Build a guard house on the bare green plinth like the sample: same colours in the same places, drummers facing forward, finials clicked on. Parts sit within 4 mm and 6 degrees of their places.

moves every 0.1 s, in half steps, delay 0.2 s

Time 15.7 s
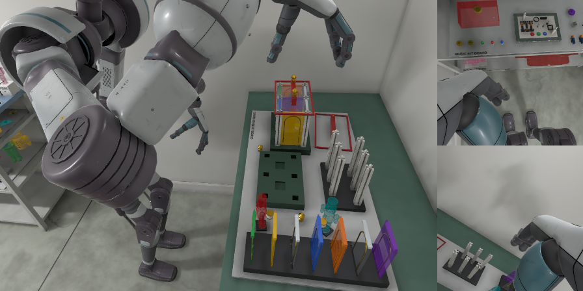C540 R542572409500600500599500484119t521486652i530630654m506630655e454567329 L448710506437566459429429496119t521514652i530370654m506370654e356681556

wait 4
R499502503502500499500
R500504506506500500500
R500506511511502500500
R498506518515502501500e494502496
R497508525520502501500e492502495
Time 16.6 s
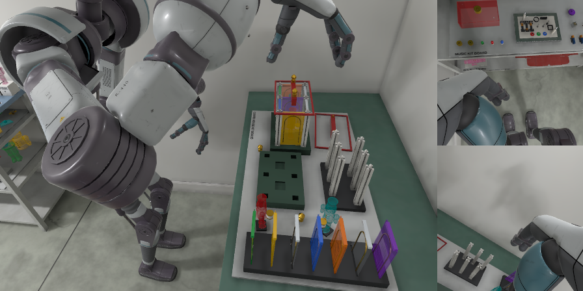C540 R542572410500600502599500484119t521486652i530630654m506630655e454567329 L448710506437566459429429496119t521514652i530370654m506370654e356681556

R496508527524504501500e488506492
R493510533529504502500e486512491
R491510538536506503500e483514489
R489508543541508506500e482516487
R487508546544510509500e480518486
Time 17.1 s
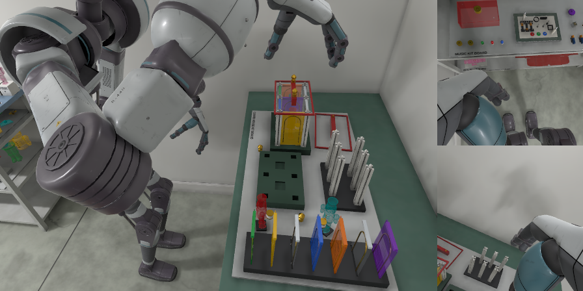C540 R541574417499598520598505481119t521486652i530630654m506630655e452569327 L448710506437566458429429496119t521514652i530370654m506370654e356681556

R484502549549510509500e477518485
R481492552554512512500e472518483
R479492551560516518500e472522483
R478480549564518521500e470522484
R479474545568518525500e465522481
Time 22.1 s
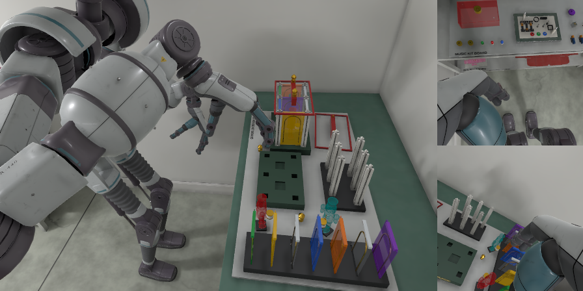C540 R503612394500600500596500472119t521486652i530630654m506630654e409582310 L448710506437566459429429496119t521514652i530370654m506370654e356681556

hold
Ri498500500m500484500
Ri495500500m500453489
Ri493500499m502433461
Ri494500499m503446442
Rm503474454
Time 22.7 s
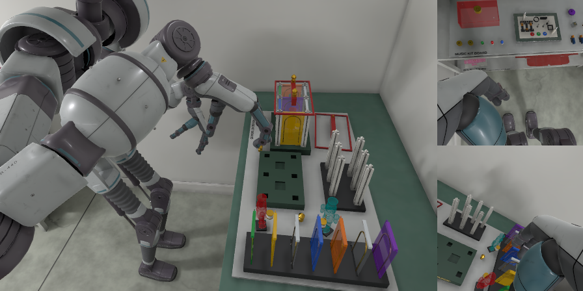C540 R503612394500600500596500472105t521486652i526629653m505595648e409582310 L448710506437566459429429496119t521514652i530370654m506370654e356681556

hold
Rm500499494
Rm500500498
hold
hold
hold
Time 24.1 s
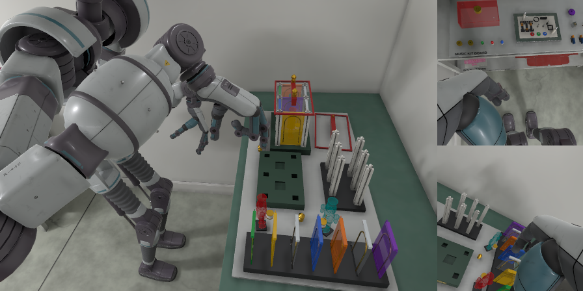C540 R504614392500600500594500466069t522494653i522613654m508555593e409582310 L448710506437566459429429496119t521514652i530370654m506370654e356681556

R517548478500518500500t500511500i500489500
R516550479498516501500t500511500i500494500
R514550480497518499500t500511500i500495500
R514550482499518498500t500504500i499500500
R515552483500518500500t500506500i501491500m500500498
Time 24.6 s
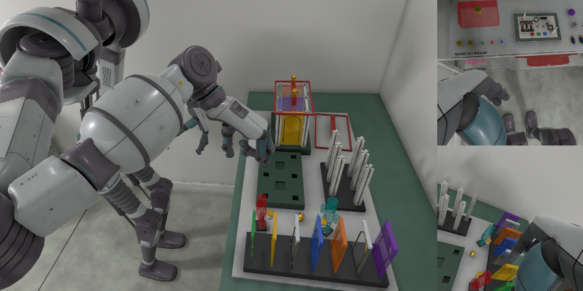C540 R508626386499600500588501452044t522511653i522598654m508555593e411587311 L448710506437566459429429496119t521514652i530370654m506370654e356681556

R511552485500518500500t499500500i500499500m500500499
R508554488499518498500t500503500i500499500m500500501e510516505
R507552491499516498500t500504500i500498500m500500501
R508550493498516501500t501514498i501487498m500500497
R506542493498514501500t500501500i500501500m500499500
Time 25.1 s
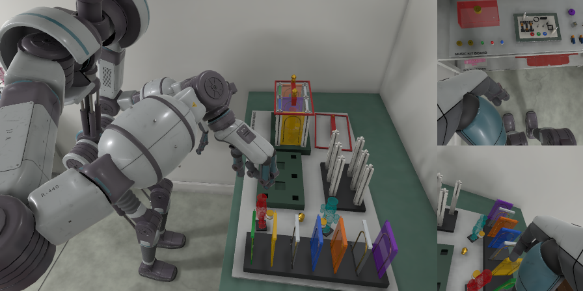C540 R512640382500600500578500438036t521518653i522594654m509554592e413592312 L448710506437566459429429496119t521514652i530370654m506370654e356681556

R503536497500512500500t500498500m500500501
R500530500500510500500i499508501
R500528500500508500500
R502518499
hold
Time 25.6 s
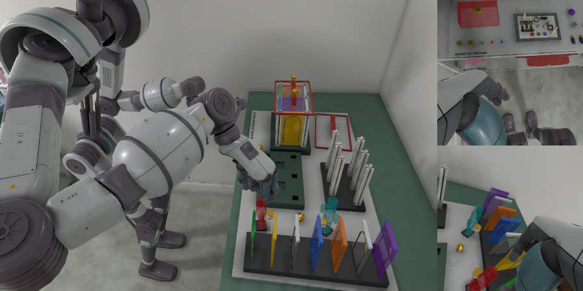C540 R513651381499600500570501429031t522522653i522594655m509554593e416597314 L448710506437566459429429496119t521514652i530370654m506370654e356681556

hold
hold
R507506506t500504500i500497500
R514514514t499505500i500495500
R517522515t500505500
R513524512t500504500i501495500
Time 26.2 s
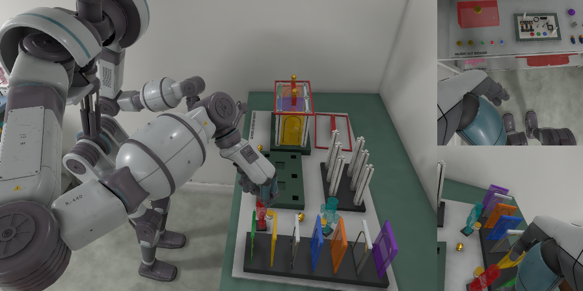C540 R513654381500600500569500428031t522522653i522594655m509554593e417599315 L448710506437566459429429496119t521514652i530370654m506370654e356681556

R509526507i501495500
R504526505t500503500i501495500
R501518504t500503500i500495500
Rt500503500i500496500
R500500500t500503500i500495500
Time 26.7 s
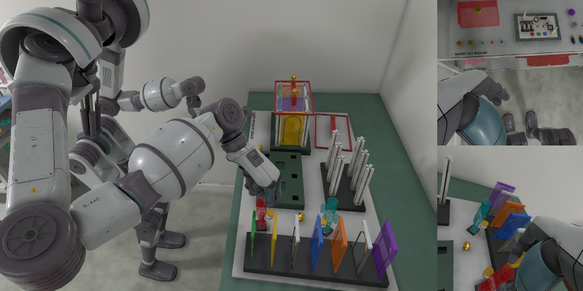C540 R517660384500600500569500428021t522528653i523586655m509554593e421603317 L448710506437566459429429496119t521514652i530370654m506370654e356681556

Rt500503500i501495500
Rt500504500i501495500
Ri500495500
Rt499504500i500496500
Rt499504500i500495500
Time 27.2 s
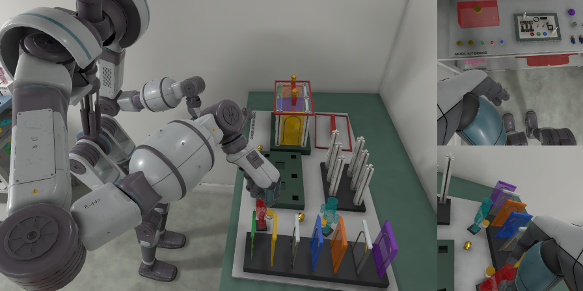C540 R517661384500600500569500428013t522533653i524579655m509554593e421603317 L448710506437566459429429496119t521514652i530370654m506370654e356681556

Rt500502499i500497499
Rt501506499i501493498m500500497
R500500500t502510497i502490496m500499496
R500496500500498500500t502511498i502490497m500499496
R500484500500488500500t502512497i502489497m500500496e491480493
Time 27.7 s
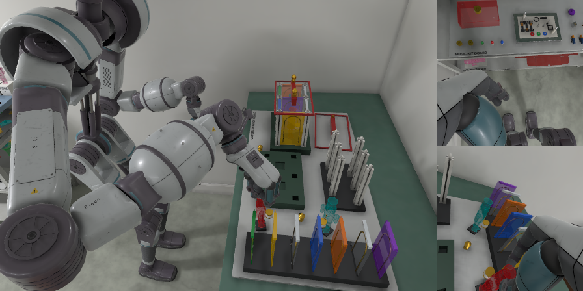C540 R517661384500600500569500428010t521535653i524575655m509555592e421603317 L448710506437566459429429496119t521514652i530370654m506370654e356681556

R501472502500476500500t501512497m500500496
R503466507499468498500m500500496
R504470511500464500500m500500496
R506474517500462500500
R510478520502462499500t501511498m500500496
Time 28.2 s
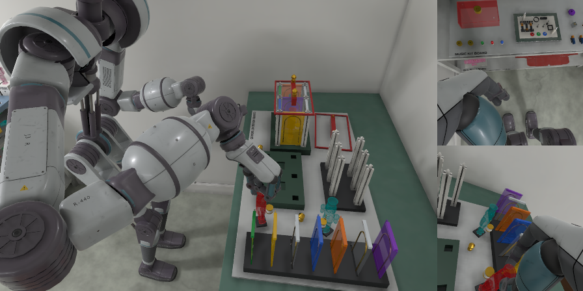C540 R517656384500600499579500439008t522536653i524575655m509554585e418599315 L448710506437566458429429496119t521514652i530370654m506370654e356681556

R511486524502462499500
R510490526502462499500
R511494528502462499500t502511497m500501498
R511494530502462499500
R513496529502462499500e501488497
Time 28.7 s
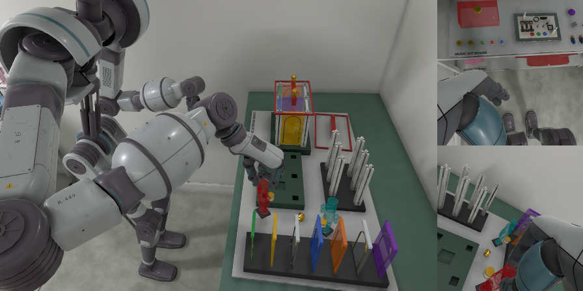C540 R519651390500600499595500470008t521536653i524575655m509554580e415596313 L448710506437566458429429496119t521514652i530370654m506370654e356681556

R513496527502462499500
R513494527500462500500
R511494528500462500500
R513496529502462499500
R513496529502462499500
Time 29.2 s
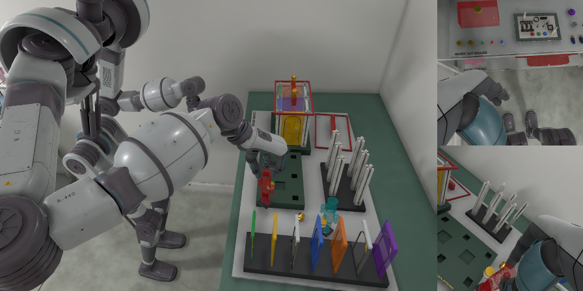C540 R522650398500600499600500504008t522536653i524575655m509555579e416594313 L448710506437566459429429496119t521514652i530370654m506370654e356681556

R511496530503462501500
R511496528503462501500
R513496527502462499500
R513496527500464500500
R511496530500464500500
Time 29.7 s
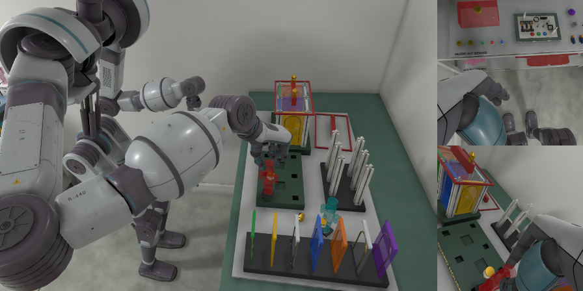C540 R525649405500600500592500539008t522536653i524575655m509555579e420594314 L448710506437566459429429496119t521514652i530370654m506370654e356681556

R511496530501462502500e532496511
R511496530501462502500
R513494527500462500500
R513498527502462499500
R513494527503462501500
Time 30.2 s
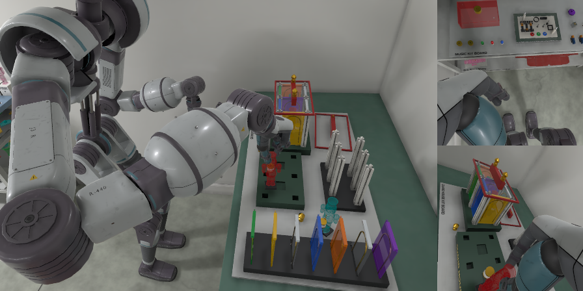C540 R528647413500600499574500568008t522536653i524575655m509555579e428594317 L448710506437566459429429496119t521514652i530370654m506370654e356681556

R511496530501462502500
R511496530500464500500
R511496530500464500500
R511496528500462500500
R513496529498462501500e549504528
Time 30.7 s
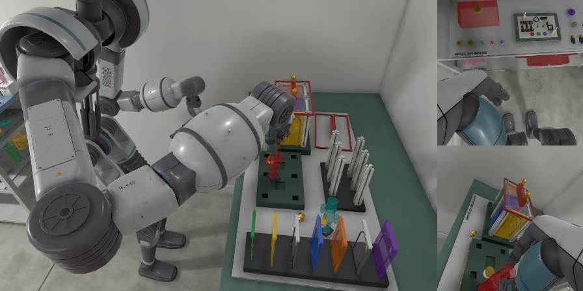C540 R532647421501600500546500589008t522536653i524575655m509555579e438597322 L448710506437566459429429496119t521514652i530370654m506370654e356681556

R513496529498462501500e553502531
R513494529501462502500e551504532
R511496530501464502500
R511494530500464500500
R511496530498462501500
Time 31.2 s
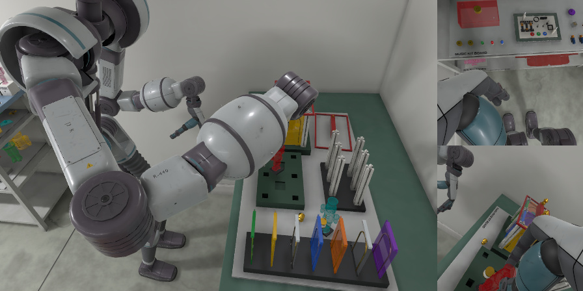C540 R535645428500600500512500599008t522536653i524575655m509555579e450599330 L448710506437566459429429496119t521514652i530370654m506370654e356681556

R513498527498462501500
R513498529498462501500
R513502527500462500500
R511508528500462500500e547500544
R509516522498464501500
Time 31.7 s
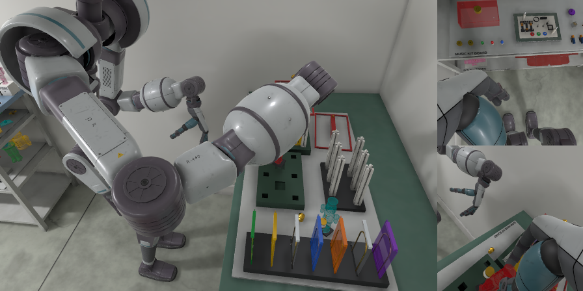C540 R538645436500600500478500597008t522536653i524575655m509555579e463601340 L448710506437566459429429496119t521514652i530370654m506370654e356681556

R506522517498464501500
R504532509498466501500
R502532506498470501500
R501520502498482501500
hold
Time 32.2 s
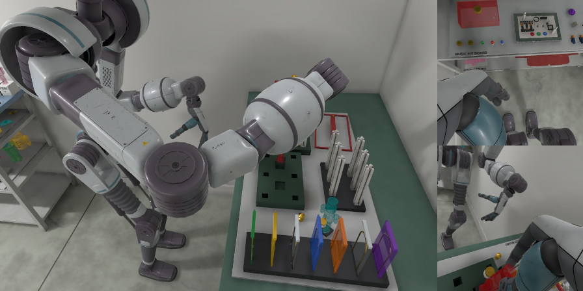C540 R540649441500600500447500584008t522536653i524575655m509555579e473603351 L448710506437566459429429496119t521514652i530370654m506370654e356681556

hold
hold
hold
Rt503511497m500501500
Re501492497
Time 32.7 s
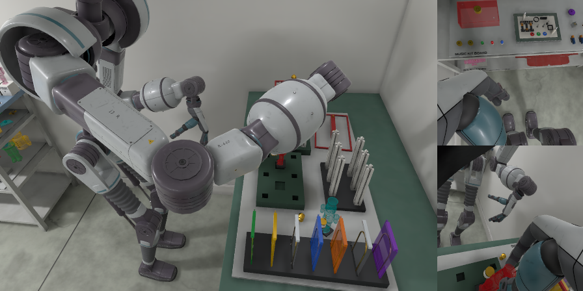C540 R540652441500600500440500580008t522536653i524575655m509555579e475604353 L448710506437566459429429496119t521514652i530370654m506370654e356681556

Re502474495
Re505456492
Re507448491
Re505450492
Re506448493
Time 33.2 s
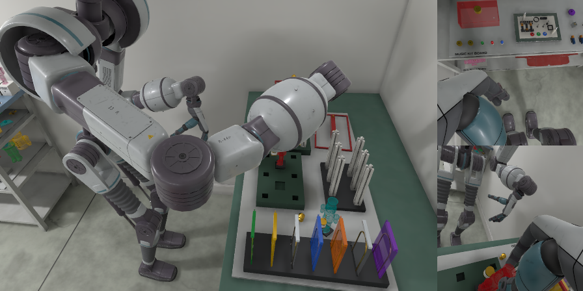C540 R540652441500600500440500580009t524536653i524575655m509556579e476599352 L448710506437566459429429496119t521514652i530370654m506370654e356681556

R500498500t500510498e507444495
Re506458498
hold
hold
hold
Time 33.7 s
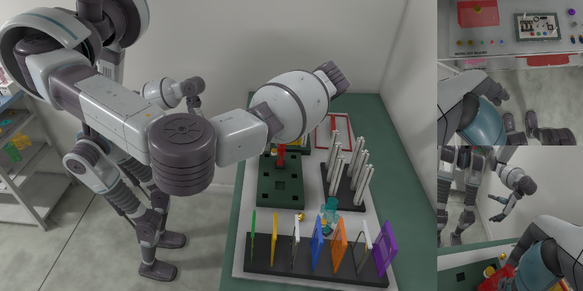C540 R540652442500600499440500580009t523536653i524575655m509556579e478586351 L448710506437566459429429496119t521514652i530370654m506370654e356681556

hold
R501498502500498500500
R500498504502496499500
R500500504
R499502503500498500500
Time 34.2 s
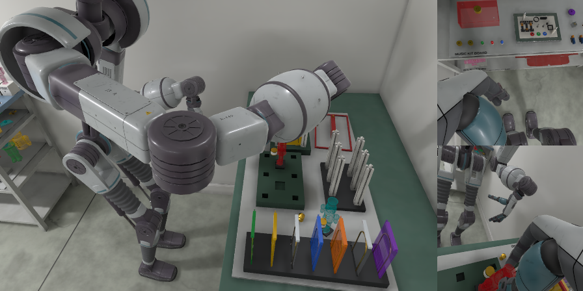C540 R540652442500600500439500579009t523536653i524575655m509556579e478585351 L448710506437566459429429496119t521514652i530370654m506370654e356681556

R500506500
R500508500
R500512500
R501512502
R500512500
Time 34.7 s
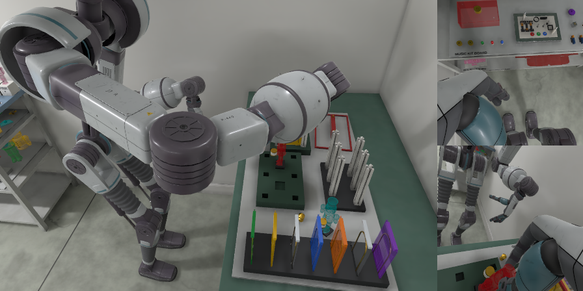C540 R540653442500600500438500579009t523536653i524575655m509556579e478586351 L448710506437566459429429496119t521514652i530370654m506370654e356681556

R500512500
R500510500
hold
R500500500
hold
hold
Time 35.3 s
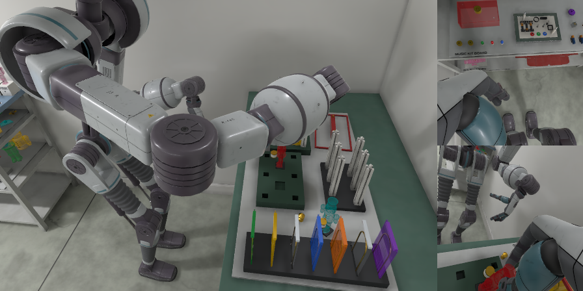C540 R540656442500600500438500579009t523536653i524575655m509556579e478588352 L448710506437566459429429496119t521514652i530370654m506370654e356681556

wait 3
Rt500506499i500493498
R500498500t500501500i500499500
Rt500499500i500501500
hold
Rt500499500i500501500
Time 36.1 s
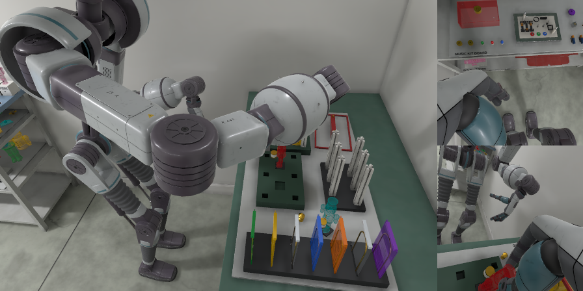C540 R540655442500600500438500579010t523535653i524575655m509556579e478588352 L448710506437566459429429496119t521514652i530370654m506370654e356681556

hold
R500498500t501496500i500504500
R500494500t500493500i499510500m500498504
R500478500t499490500i498512500m500499504
R500462500t499489500i498513500m500498509
R500452496500508500500m500499509
R502456489500518500500t499497500m500500508e486476480
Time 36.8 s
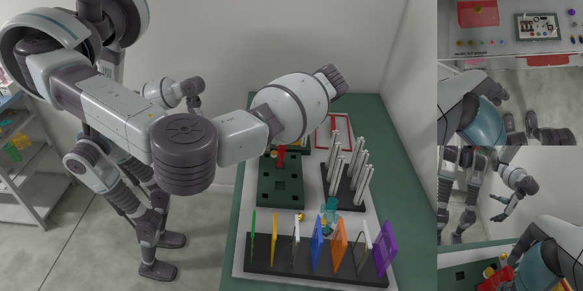C540 R540653442500600500438500579022t522527653i523586655m509555582e478587351 L448710506437566459429429496119t521514652i530370654m506370654e356681556

R508472476500528500500e475480469
R512490463500534500500t500501500m500501502e467492464
R513502454503536501500e462500461
R514502454502538499500e462498461
R515504456500538500500e462498463
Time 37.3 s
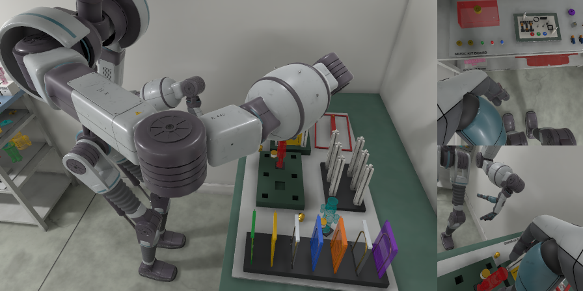C540 R541645438500600499454501589033t521521653i522594655m509554592e473582345 L448710506437566458429429496119t521514652i530370654m506370654e356681556

R515506456500538500500e463500465
R515502456502536499500e461496466
R513504456502536499500
R513504456499538498500
R515504456499538498500
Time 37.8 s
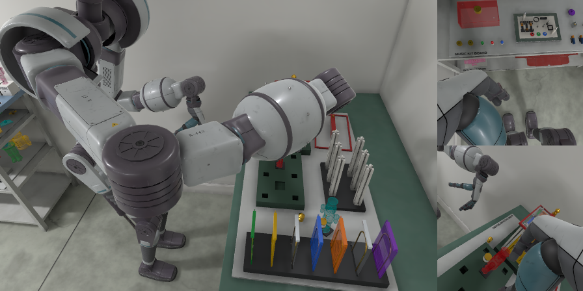C540 R545646426500600500487500599033t522521653i522594655m509554592e463582336 L448710506437566458429429496119t521514652i530370654m506370654e356681556

R515502456502536499500
R515504456502536499500e465490475
R515504456499538498500
R513502456499538498500
R513504456500538500500
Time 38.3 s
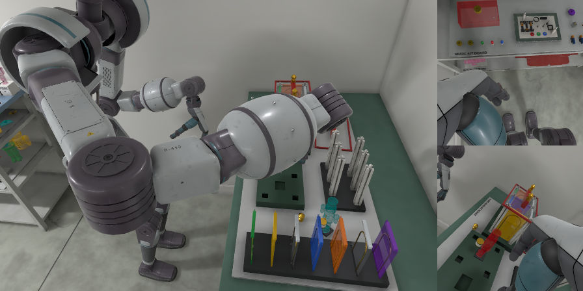C540 R549647414500600500521500598033t522521653i522594655m509554592e454581329 L448710506437566458429429496119t521514652i530370654m506370654e356681556

R513504456500536500500
R515504456499536498500
R515506456499538498500e472486483
R515504456499538498500e475484486
R514502458499536498500e476486488
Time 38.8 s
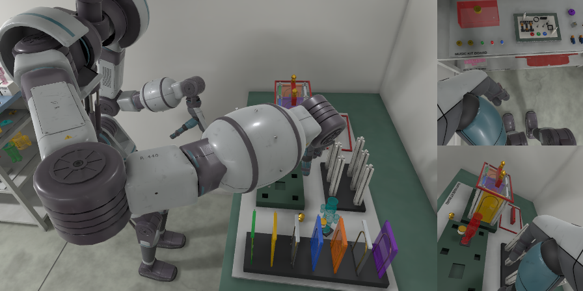C540 R553648402500600500553500585033t522521653i522594655m509554592e446578324 L448710506437566458429429496119t521514652i530370654m506370654e356681556

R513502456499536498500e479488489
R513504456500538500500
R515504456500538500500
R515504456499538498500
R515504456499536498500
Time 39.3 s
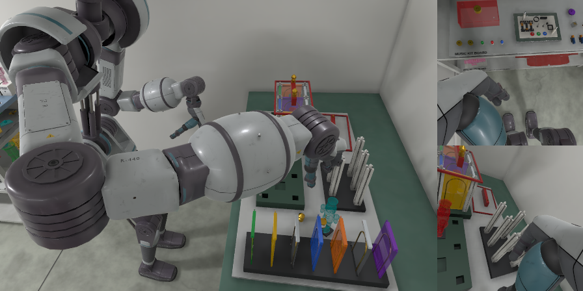C540 R557649391500600500579500562033t522521653i522594655m509554592e440575320 L448710506437566459429429496119t521514652i530370654m506370654e356681556

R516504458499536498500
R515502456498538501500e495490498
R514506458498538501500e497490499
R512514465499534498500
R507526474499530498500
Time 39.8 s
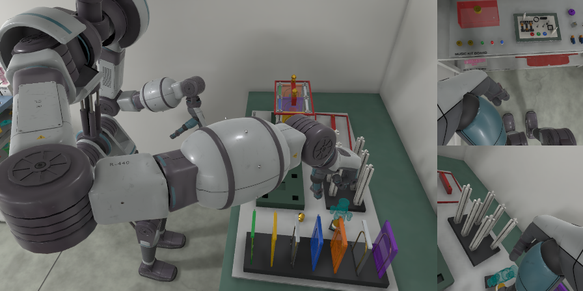C540 R561650379499600500595500531033t522521653i522594655m509554592e437574319 L448710506437566459429429496119t521514652i530370654m506370654e356681556

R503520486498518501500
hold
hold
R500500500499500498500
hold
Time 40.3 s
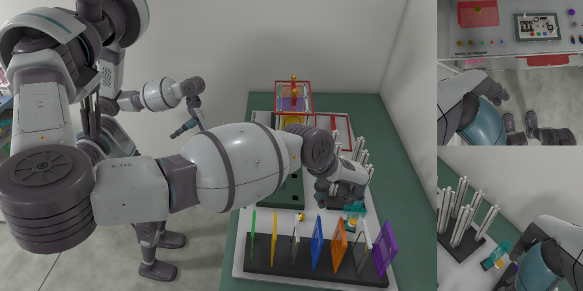C540 R563653373499600500599501511033t522521653i522594655m509554592e437574319 L448710505437566459429429496119t521514652i530370654m506370654e356681556

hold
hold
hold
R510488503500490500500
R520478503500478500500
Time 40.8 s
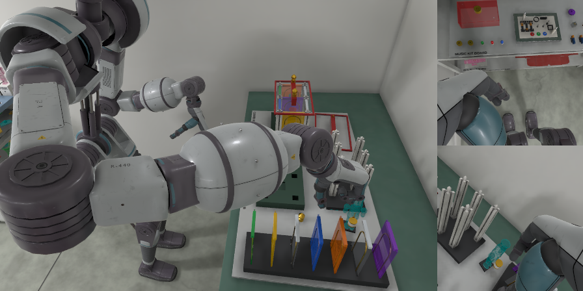C540 R563653373500600500599500511033t522521653i522594655m509554592e437575319 L448710506437566459429429496119t521514652i530370654m506370654e356681556

R536482503501470502500
R545496504501468502500
R550502507500468500500
R550502507500468500500e549508526
R550500507500466500500e550510530
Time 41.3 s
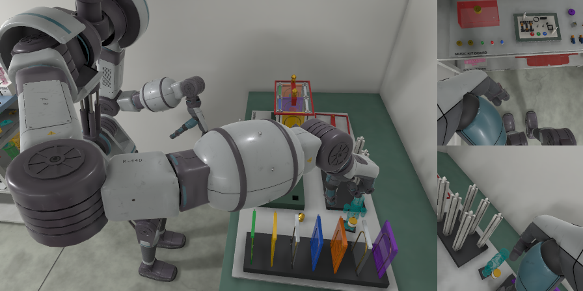C540 R569650374499600500595501530033t522521653i522594655m509554592e442574322 L448710506437566459429429496119t521514652i530370654m506370654e356681556

R547500505500466500500
R538510505499470498500
R527522504499474498500
R513518501500484500500
R504506500
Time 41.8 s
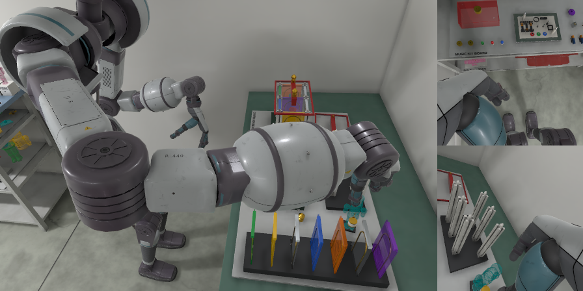C540 R582651375500600500582500557033t522521653i522594655m509554592e455579329 L448710506437566459429429496119t521514652i530370654m506370654e356681556

hold
hold
hold
hold
R497506508t500502500i500496500
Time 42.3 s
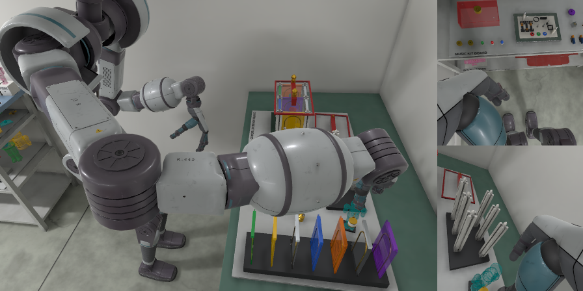C540 R583654376500600500578500562033t522521653i522594655m509554592e457581331 L448710506437566459429429496119t521514652i530370654m506370654e356681556

R491514516t500505500i501493500
R490522519t500505500i501493500
R493524516t500505500i501493500
R495526510t500504500i501493500
R496528506t500504500i501493500e501506502
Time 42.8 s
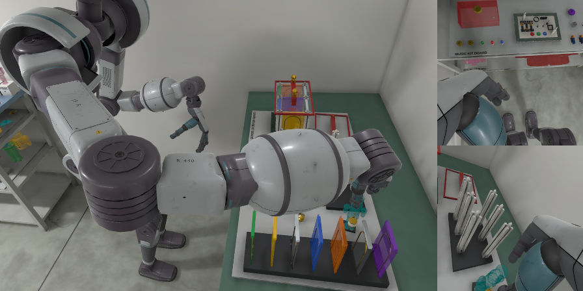C540 R582656378500600500578501562026t522525653i522588655m509554592e457582331 L448710506437566459429429496119t521514652i530370654m506370654e356681556

R497518503t500505500i501493500e501502502
R500506500t499505500i500493500
Rt499505500i500493500
Rt500505500i501493500
Rt500506500
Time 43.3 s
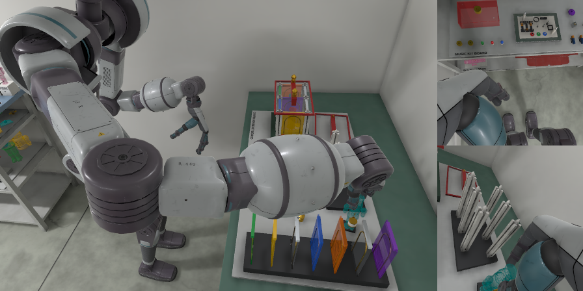C540 R581661380500600500578500562014t522532654i524578655m509554592e457584331 L448710506437566459429429496119t521514652i530370654m506370654e356681556

Rt501504499i501495498
R500498500t501509497i501491496m500500497
R498496501500502500500t502513496i502487495m500499496
R492480507500510500500m500500496
R482468515500522500500t501512497m500500496
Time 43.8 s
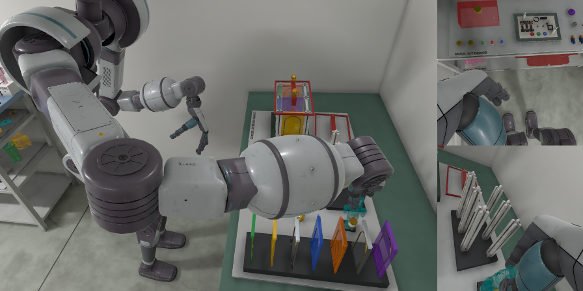C540 R581661380500600500578500562009t521534654i524573655m509555592e457584331 L448710506437566459429429496119t521514652i530370654m506370654e356681556

R467470526500532500500m500500496
R455482534500538500500m500500496e470456477
R451490540500538500500
R451490540500538500500t502512497m500500496
R451492540500540500500
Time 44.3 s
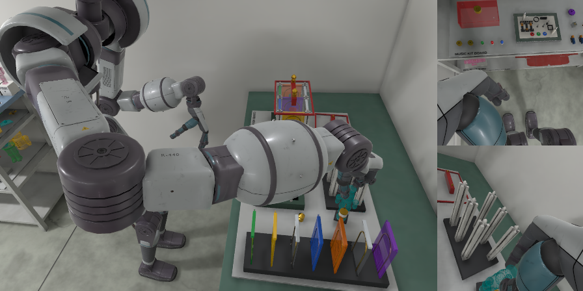C540 R575656385499600500590501544008t521535653i524573655m509554585e452576327 L448710506437566458429429496119t521514652i530370654m506370654e356681556

R452492538500540500500m500500496
R453490539500540500500
R453488539500540500500m500501498e500494500
R451490540500540500500e506494504
R451490540501540502500e514496508
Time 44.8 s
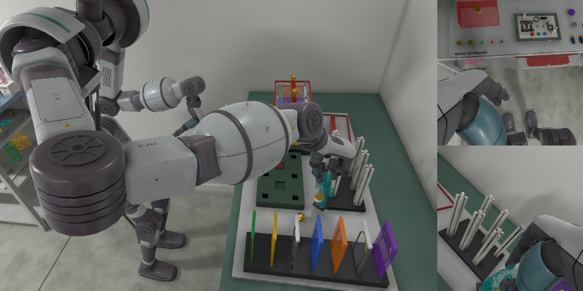C540 R562653395500600500600500509008t521535653i524573655m509554580e447573324 L448710506437566458429429496119t521514652i530370654m506370654e356681556

R451492540499538503500
R451492540499538503500
R454490541499540503500
R451492540499540503500
R451492540499540503500e541496529
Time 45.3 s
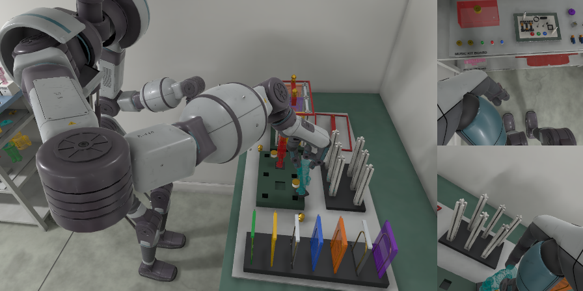C540 R549651406500600501596500474008t521535653i524573655m509555579e449572326 L448710506437566459429429496119t521514652i530370654m506370654e356682556

R453494539499538503500e544494532
R464510533499534503500t503512497e544504532
R474526523498528505500
R487522511498516505500
R495510504499506503500
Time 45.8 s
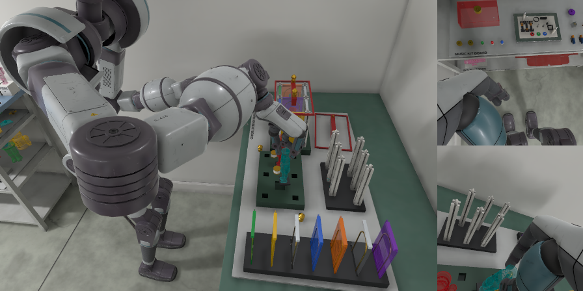C540 R537649416501600501581500442008t521535653i524573655m509555579e458573332 L448710506437566459429429496119t521514652i530370654m506370654e356681556

hold
hold
hold
hold
R502500499
